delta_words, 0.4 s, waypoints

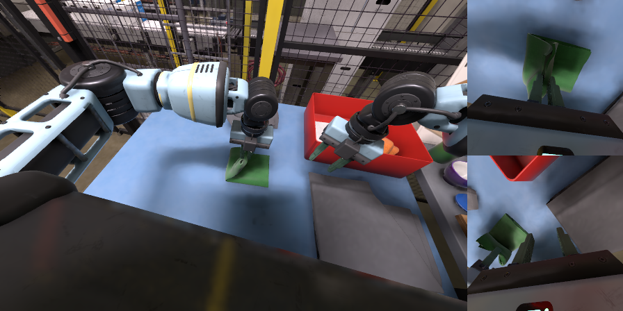R 248 362 238, -17 98 4, 80 16 -58, 46. L 39 411 296, -9 100 1, 99 9 -14, 11. Base. Head 14 54. Camera 500, 0 81 58, 100 0 0

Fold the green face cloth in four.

R right 0 L right 35 down 22 near 5 tipaway 0 close 5 B500500500
